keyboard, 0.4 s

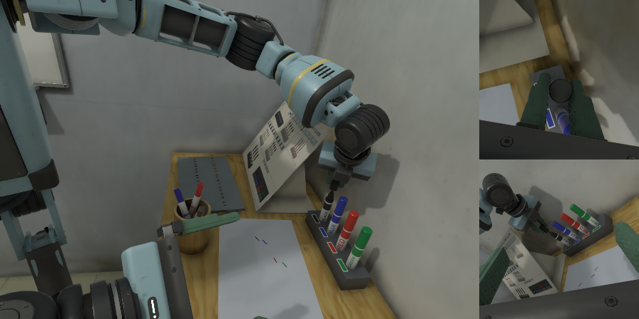R 29 258 196, 85 10 52, 34 65 -68, 110. L 281 335 533, 19 86 47, 93 0 -37, 20. Base. Camera 503, 5 49 87, 99 -11 0

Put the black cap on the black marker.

L> f24 w1 x20
